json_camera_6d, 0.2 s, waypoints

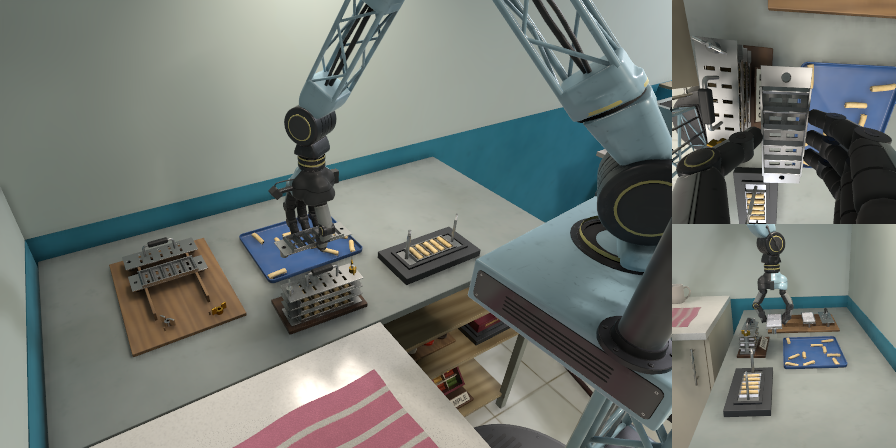R -54 20 1091, -1 83 56, -50 -49 72, 55, tips 0 -40 176, 30 38 178, 0 38 178, -30 39 178. Base. Camera 1590, 1 -83 -56
{"arm": {"position": [-0.054, 0.020, 1.091], "rotation": [-0.869, 0.273, -0.413, -0.495, -0.492, 0.716], "gripper": 0.055, "thumb": [0.000, -0.040, 0.176], "index": [0.030, 0.038, 0.178], "middle": [0.000, 0.038, 0.178], "ring": [-0.030, 0.039, 0.178]}, "base": [0.000, 0.000, 0.000]}

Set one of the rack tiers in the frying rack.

{"arm": {"position": [0.011, 0.004, 1.106], "rotation": [-0.869, 0.278, -0.409, -0.494, -0.488, 0.719], "gripper": 0.040, "thumb": [0.000, -0.029, 0.173], "index": [0.030, 0.032, 0.177], "middle": [0.000, 0.032, 0.177], "ring": [-0.030, 0.034, 0.177]}, "base": [0.000, 0.000, 0.000]}
